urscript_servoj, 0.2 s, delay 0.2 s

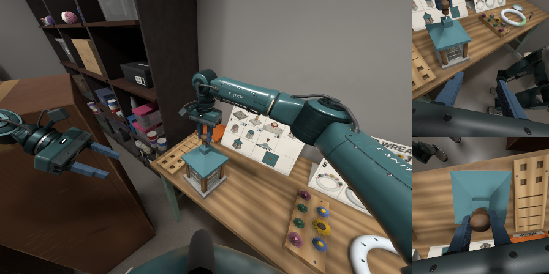R joints 91 7 -83 64 -91 97 -88, 537 -9 275, -1 0 -100, 58 82 0, 30. L joints 42 84 -39 112 -46 72 -68, 374 257 314, 2 -79 -61, -100 -3 0, 58. Torso joints 464. Base. Head -1 38. Camera 116 -2 604, 79 -2 -61, -3 -100 0
servoj([1.5937, 0.1278, -1.4523, 1.1222, -1.5904, 1.6923, -1.5334]) # right
rq_move(184) # right
servoj([0.7385, 1.4627, -0.6762, 1.9624, -0.7958, 1.2516, -1.1882]) # left
rq_move(121) # left
set_torso([0.464])
set_base([0.000, 0.000, 0.0000])
set_head([-0.0256, 0.6622])

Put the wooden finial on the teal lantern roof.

servoj([1.5881, 0.1281, -1.4555, 1.1243, -1.5945, 1.6860, -1.5329]) # right
rq_move(196) # right
set_base([0.000, 0.000, -0.0004])
set_head([-0.0281, 0.6608])
